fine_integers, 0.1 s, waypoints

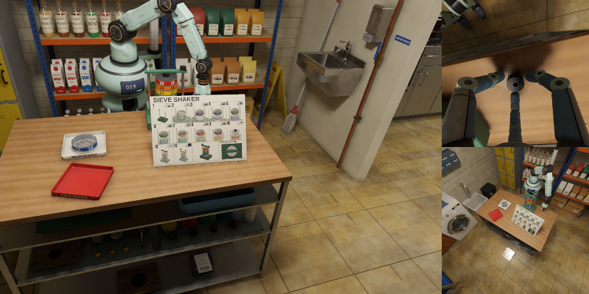R 422 275 19, 0 0 -100, 85 53 -1, 42, tips 0 -30 146, 25 14 146, -25 14 147. Base. Camera 1791 -581 879, -66 49 -57, 55 83 8
42190,27468,1940,-15162,-27498,88,4228,0,-2976,14615,2466,1446,14625,-2545,1407,14650,0,0,0

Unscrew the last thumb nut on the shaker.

42190,27469,1942,-15162,-27498,88,4620,0,-3071,14605,2666,1558,14626,-2645,1507,14650,-54,5,0
